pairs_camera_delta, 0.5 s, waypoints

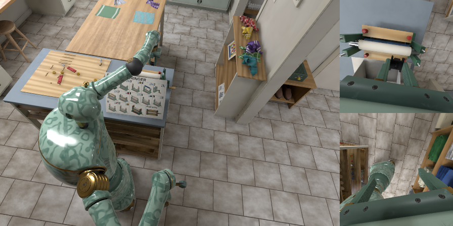R -40 368 888, -8 54 84, 29 82 -50, 110. L -124 -364 1367, -8 54 84, 97 22 -5, 31. Base. Camera 1219, 9 -54 -84

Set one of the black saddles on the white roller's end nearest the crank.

R: position x=+0 y=+0 z=+0 rotation rx=+0.1 ry=-0.3 rz=+0.2 | L: position x=-1 y=+0 z=-1 rotation rx=+0.1 ry=-0.2 rz=-0.2 grip=-31 | base forward=+55 left=-33 turn_left=+2.2
